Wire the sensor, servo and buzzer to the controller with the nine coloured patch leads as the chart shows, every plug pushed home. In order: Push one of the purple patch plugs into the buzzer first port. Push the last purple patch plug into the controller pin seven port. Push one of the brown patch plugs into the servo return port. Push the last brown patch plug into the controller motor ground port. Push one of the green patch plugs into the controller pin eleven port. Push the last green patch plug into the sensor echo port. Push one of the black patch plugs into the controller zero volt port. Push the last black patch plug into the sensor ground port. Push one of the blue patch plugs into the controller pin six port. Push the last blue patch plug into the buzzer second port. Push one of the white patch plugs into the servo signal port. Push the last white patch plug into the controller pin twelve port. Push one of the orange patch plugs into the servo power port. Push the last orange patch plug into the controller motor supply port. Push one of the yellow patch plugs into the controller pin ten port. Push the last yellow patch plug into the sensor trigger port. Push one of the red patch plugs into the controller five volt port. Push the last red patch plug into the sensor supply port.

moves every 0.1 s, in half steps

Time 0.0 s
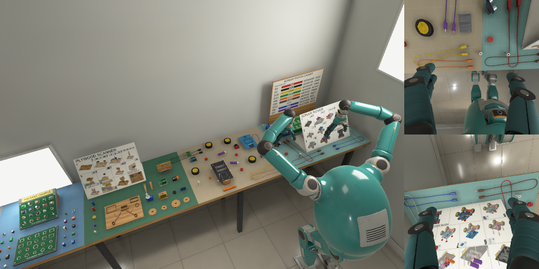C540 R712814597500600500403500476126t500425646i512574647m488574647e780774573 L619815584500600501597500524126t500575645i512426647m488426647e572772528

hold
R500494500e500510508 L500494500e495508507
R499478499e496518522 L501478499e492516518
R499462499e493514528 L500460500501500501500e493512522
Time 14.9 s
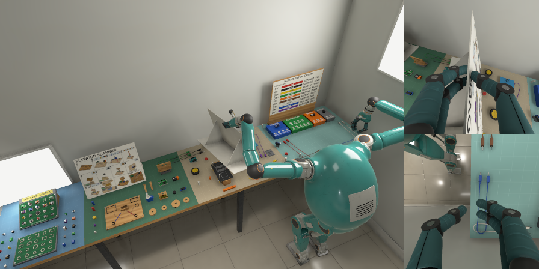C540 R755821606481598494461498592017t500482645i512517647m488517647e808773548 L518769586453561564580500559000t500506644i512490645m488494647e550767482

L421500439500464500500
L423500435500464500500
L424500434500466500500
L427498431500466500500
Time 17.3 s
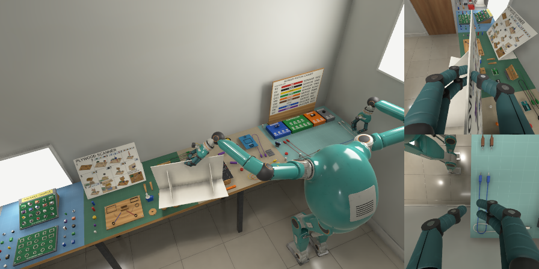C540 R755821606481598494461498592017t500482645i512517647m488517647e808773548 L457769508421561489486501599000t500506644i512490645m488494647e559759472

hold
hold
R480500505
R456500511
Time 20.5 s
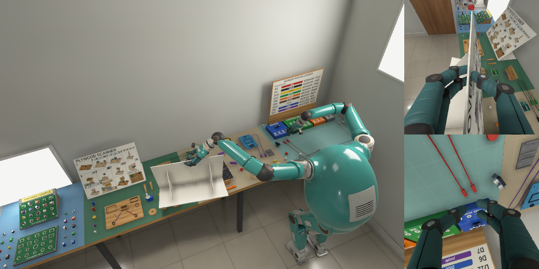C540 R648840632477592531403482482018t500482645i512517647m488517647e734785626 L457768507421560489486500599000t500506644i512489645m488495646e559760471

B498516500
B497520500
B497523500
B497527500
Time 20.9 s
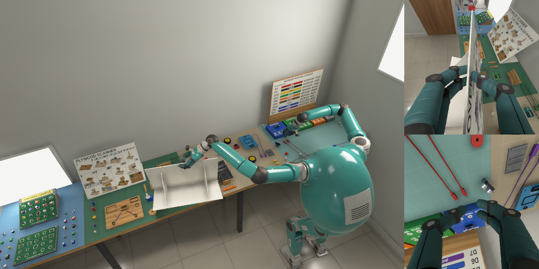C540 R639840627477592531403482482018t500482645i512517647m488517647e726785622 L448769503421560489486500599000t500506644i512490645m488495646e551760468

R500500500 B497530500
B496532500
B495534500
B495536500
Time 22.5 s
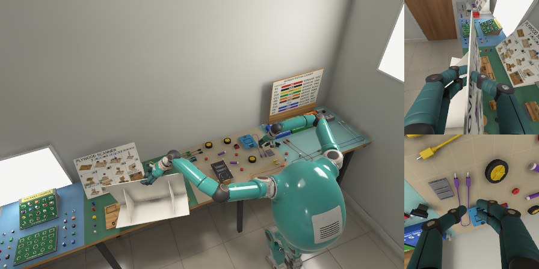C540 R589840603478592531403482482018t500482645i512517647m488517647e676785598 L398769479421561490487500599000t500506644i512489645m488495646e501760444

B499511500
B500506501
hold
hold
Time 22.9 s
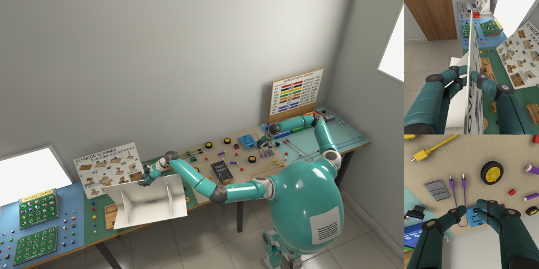C540 R587840602478592531403482482018t500482645i512517647m488517647e673785597 L396769478421561489487500599000t500506644i512489645m488495646e498760442

hold
hold
hold
hold
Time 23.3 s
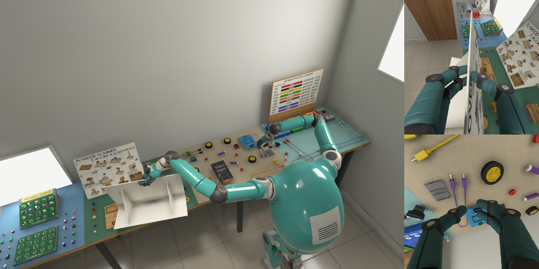C540 R587840602477592531403482482018t500482645i512517647m488517647e673785597 L396769478421561489486500599000t500506644i512489645m488495646e498760442

hold
R501500501483500494500
R501504501467500490500
R500526503458500487500
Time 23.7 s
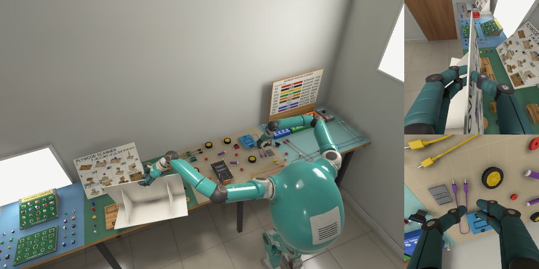C540 R587841602482597515402484485018t500482645i512517647m488517647e672786597 L396769478421561489486500599000t500506644i512489645m488495646e498760442

R501552504460500485500
R500556503472500490500
R500544503
R501524501497500500500
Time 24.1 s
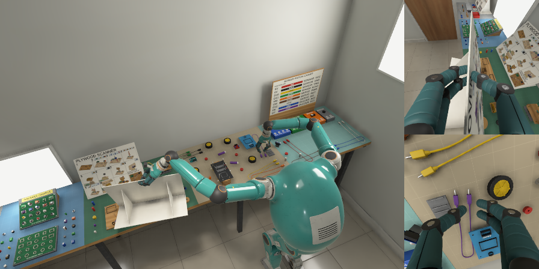C540 R587851603488599499402488487018t500482645i512517647m488517647e668793598 L396769478421561489487500599000t500506644i512489645m488495646e498760442

hold
hold
hold
R499522499500502500500
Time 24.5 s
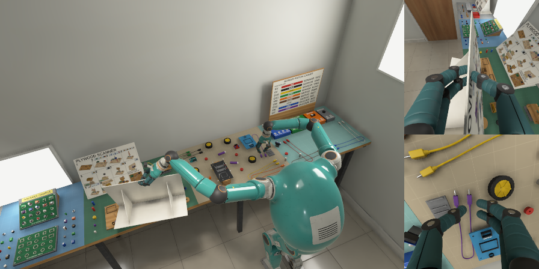C540 R587852603488599498402488488018t500482645i512517647m488517647e669794598 L396769478421561489486500599000t500506644i512489645m488495646e498760442

R499542496
R499550496500502500500
R499544499e497516500
R500534500
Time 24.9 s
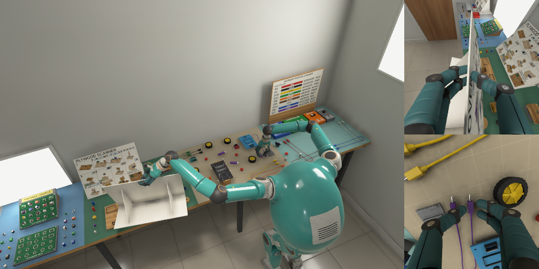C540 R587862602488599498401488489018t500482645i512517647m488517647e668798598 L396769478421561489486500599000t500506644i512489645m488495646e498760442

R500522500
hold
hold
Rt500504500i500496500m500496500
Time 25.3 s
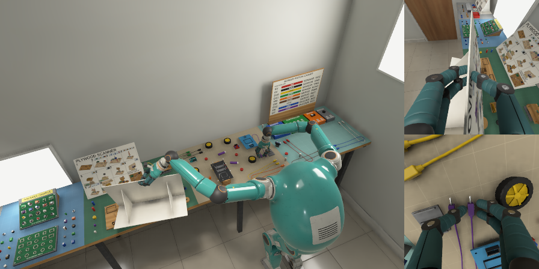C540 R587864602488599499401488489017t500483645i512517647m488517647e668800598 L396769478421561489486500599000t500506644i512489645m488495646e498760442

Ri500495500m500495500
Rt500504500i500495500m500495500
R500502500t500504500i500495500m500495500
Rt500499500i500499500m500499500
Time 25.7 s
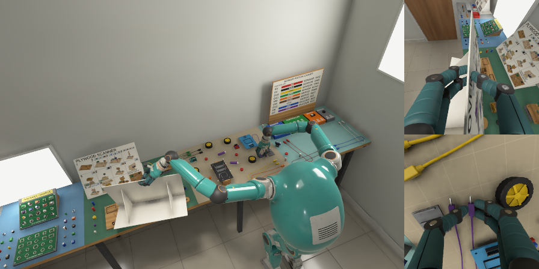C540 R587864602488599499401488489010t500486646i512513647m488513647e668800598 L396769478421561489487500599000t500506644i512489645m488495646e498760442

Rt500512495i500490496m500490496
Rt500524487i500481490m500481490
Rt500532480i500474486m500475486
R501500501
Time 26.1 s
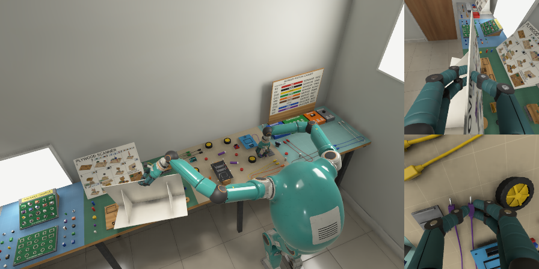C540 R587864602488599498401488489006t500488644i512511646m488511646e668800598 L396769478421561489487500599000t500506644i512489645m488495646e498760442

R508488503
R517478506t500529482m500476487
R531476510
R539478513
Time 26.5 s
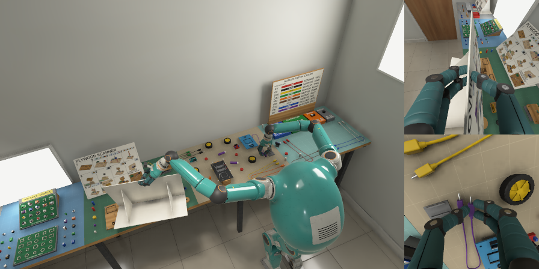C540 R592860603488599499401488489005t500488644i512511646m488511646e672798598 L396769478421561489487500599000t500506644i512489645m488495646e498760442

R528466510
R510450505
R498430507
R496414517e492452497
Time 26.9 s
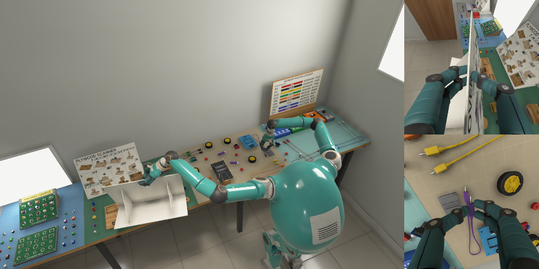C540 R594850605488599499401488489005t500488644i512511646m488511646e675793598 L396769478421561489487500599000t500506644i512489645m488495646e498760442

R494404527
R494404532503502500500
R493406536504506502500
R492408539507510507500
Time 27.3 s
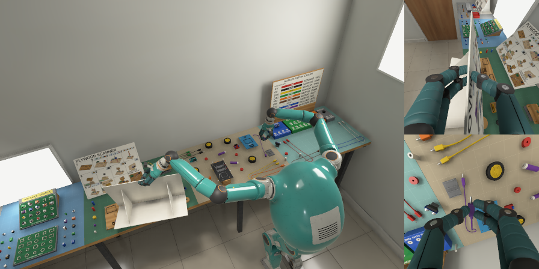C540 R592827613486599501401487492005t500488644i512511646m488511646e672783597 L396769478421561489486500599000t500506644i512489645m488495646e498759442

R492408542511518515500
R495408545513524518500e513456491
R493404546517532525500
R493398546520542534500
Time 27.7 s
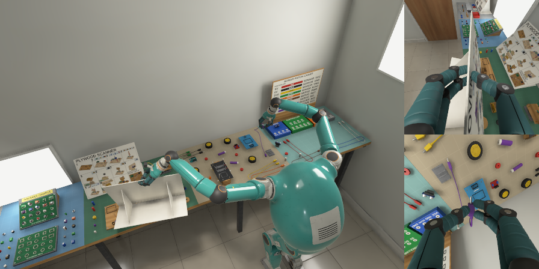C540 R590806623472595516405471510005t500488644i512511646m488511646e674774594 L396769478421561489487500599000t500506644i512489645m488495646e498760442

R494390544519550545500
R495384539517556555500
R497384535511558560500e548476484
R495382534507558567500e542476484
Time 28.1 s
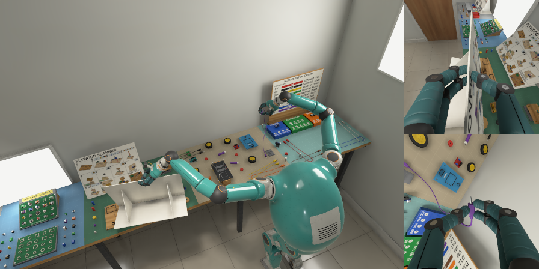C540 R589780632449575543436434540005t500488644i512511646m488511646e683768591 L396769478421561489487500599000t500506644i512489645m488495646e498760442

R497384532499556571500
R497384530492552572500
R496386525482546570500
R498384518475542568500
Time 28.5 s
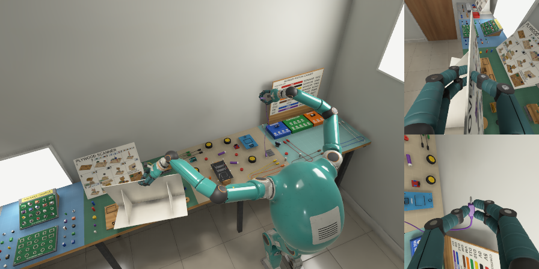C540 R588754639436549560495420560005t500488644i512511646m488511646e687765589 L396769478421561489486500599000t500506644i512489645m488495646e498760442

R501382510467538562500e482468489
R507382505460536555500
R521390502460530545500
R534404502464524538500
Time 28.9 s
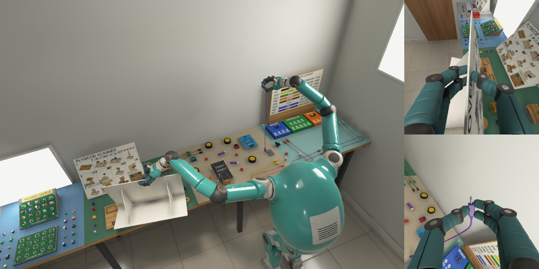C540 R590732640435541563535442574005t500488644i512511646m488511646e682757587 L396769478421561489486500599000t500506644i512489645m488495646e498760442

R544414504467520532500
R549422504472518528500
R554430503476516524500 Lt500474484m500531479
R559440503479514522500
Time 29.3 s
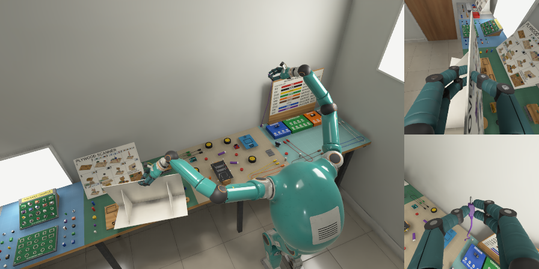C540 R600715640434541563555469577005t500488644i512511646m488511646e679750583 L396769478421561489486500599000t500506644i512489645m488495646e498760442

R569450505482514519500e517474480
R578460505482512516500e525478480
R590470504485510513500
R600478506488508514500
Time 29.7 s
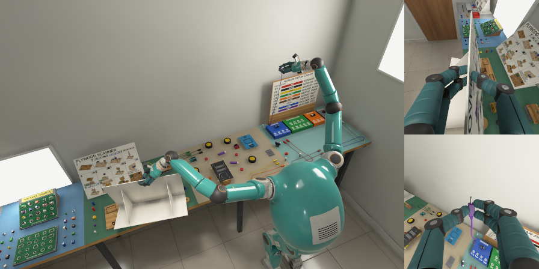C540 R619705641435540564566489574005t500488644i512511646m488511646e684746579 L396769478421561489486500599000t500506644i512489645m488495646e498760442

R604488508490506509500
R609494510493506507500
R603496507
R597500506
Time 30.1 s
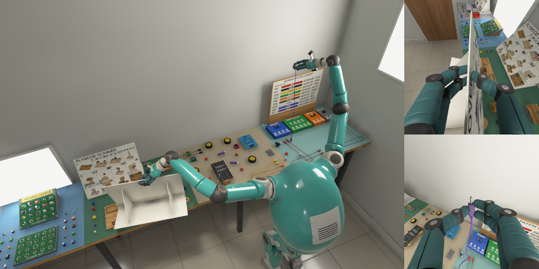C540 R642704643435540564568495573005t500489644i512511646m488511646e694748577 L396769478421561489487500599000t500506644i512489645m488495646e498760442

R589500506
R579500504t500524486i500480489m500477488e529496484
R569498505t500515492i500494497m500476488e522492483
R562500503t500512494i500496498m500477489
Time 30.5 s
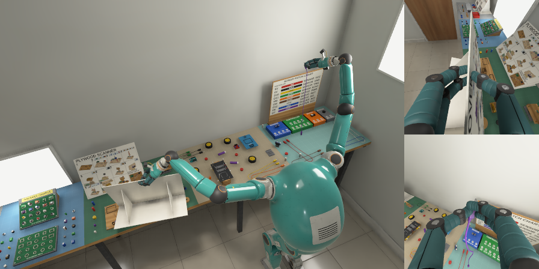C540 R659704643435540564568495573000t500497641i512500641m488503643e701748573 L396769478421561489487500599000t500506644i512489645m488495646e498760442

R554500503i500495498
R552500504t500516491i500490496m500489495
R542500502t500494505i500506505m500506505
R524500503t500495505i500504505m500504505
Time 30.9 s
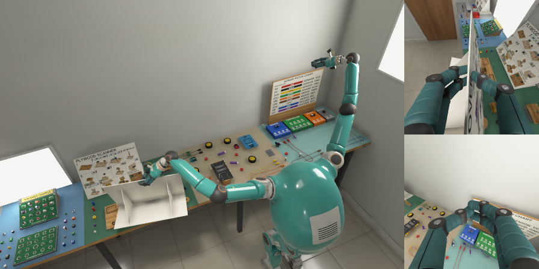C540 R669704644434540564568495573000t500495643i512502644m488503645e703746571 L396769478421561489487500599000t500506644i512489645m488495646e498760442

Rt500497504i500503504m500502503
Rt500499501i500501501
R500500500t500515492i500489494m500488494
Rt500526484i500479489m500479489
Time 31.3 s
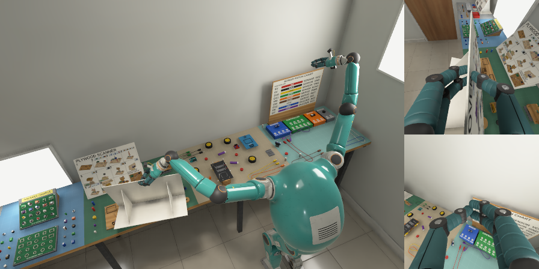C540 R669704644435540564568495573000t500496644i512503645m488502645e703746571 L396769478421561489486500599000t500506644i512489645m488495646e498760442

Rt500529480i500476486m500476486
Rt500521487i500483491m500483491
Rt500513492i500489494m500489494
Rt500506497i500495498m500495498
